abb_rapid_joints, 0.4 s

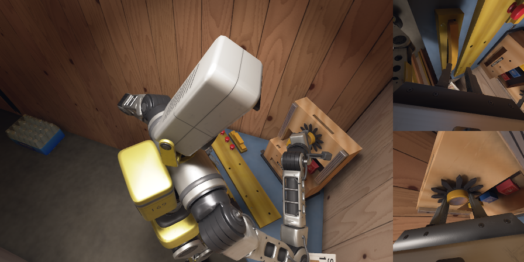R joints 39 29 -42 119 18 -66 -95, 540 -66 304, 84 37 -41, -4 -71 -70, 47. L joints -28 55 -34 135 17 -29 -48, 235 109 65, 45 -60 -66, 81 -5 59, 32. Torso joints 474. Base. Camera -68 -329 1018, 27 55 -79, 89 -45 -1
T_ROB_R: MoveAbsJ [38.9,29.2,-42.2,119.1,17.8,-65.8,-94.7], vmax, fine, tool0;
T_ROB_R: g_MoveTo 47.3;
T_ROB_L: MoveAbsJ [-28.2,54.9,-34.2,134.6,16.9,-29.3,-47.7], vmax, fine, tool0;
T_ROB_L: g_MoveTo 31.5;
Set_torso [473.5];
Set_base [0.0,0.0,0.0];

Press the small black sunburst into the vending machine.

T_ROB_R: MoveAbsJ [40.1,28.6,-42.3,116.3,18.6,-64.3,-95.5], vmax, fine, tool0;
T_ROB_R: g_MoveTo 37.6;
T_ROB_L: MoveAbsJ [-27.8,55.0,-34.4,134.5,17.2,-29.4,-47.7], vmax, fine, tool0;
